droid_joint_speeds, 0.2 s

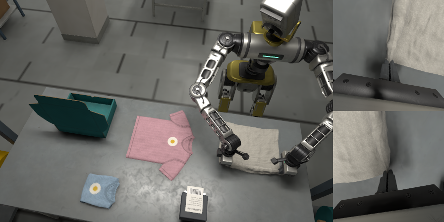R joints 68 25 -77 66 68 -83 -49, 553 -157 40, 6 0 -100, 100 -1 6, 2. L joints 77 21 -94 63 81 -74 -47, 559 136 40, 6 1 -100, -100 2 -6, 2. Torso joints 426. Base. Camera 1023 -381 1207, -53 -8 -84, -15 99 0

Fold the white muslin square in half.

[0.02, 0.25, 0.01, 0.65, -0.12, -0.11, 0.37, 1.00, 0.10, 0.34, 0.01, 0.71, -0.16, 0.01, 0.40, 0.99, 0.000, 0.000, 0.000, 0.00]
